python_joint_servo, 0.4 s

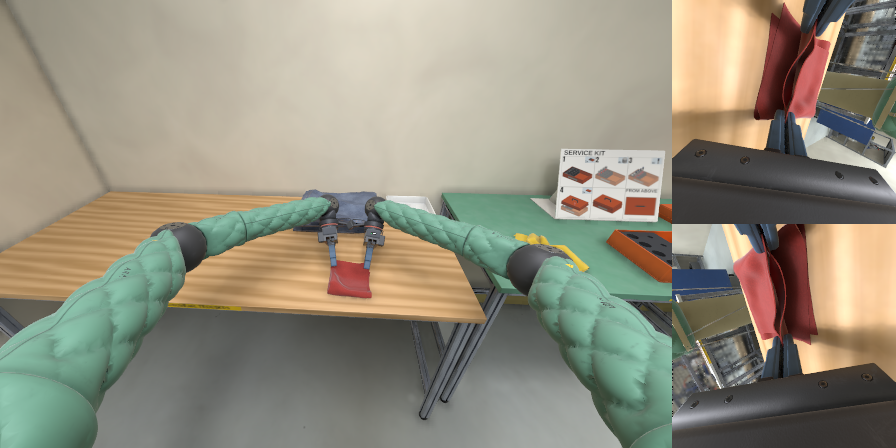R joints 73 22 -84 65 113 -107 -40, 819 -68 844, -69 16 -70, 71 0 -70, 3. L joints 76 19 -89 61 117 -105 -42, 828 48 843, -70 -15 -70, -71 0 70, 3. Torso joints 676. Base. Head 3 33. Camera 158 4 1455, 83 4 -55, 5 -100 0
right.servo_j([1.267, 0.382, -1.464, 1.126, 1.977, -1.876, -0.697])
right.gripper.move(0.003)
left.servo_j([1.319, 0.338, -1.560, 1.073, 2.041, -1.841, -0.731])
left.gripper.move(0.003)
torso.move(0.676)
base.move(0.000, 0.000, 0.000)
head.move(0.052, 0.574)

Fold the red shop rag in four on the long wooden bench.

right.servo_j([1.273, 0.352, -1.507, 1.053, 2.027, -1.900, -0.729])
right.gripper.move(0.002)
left.servo_j([1.302, 0.303, -1.562, 0.993, 2.064, -1.891, -0.755])
left.gripper.move(0.001)
torso.move(0.675)
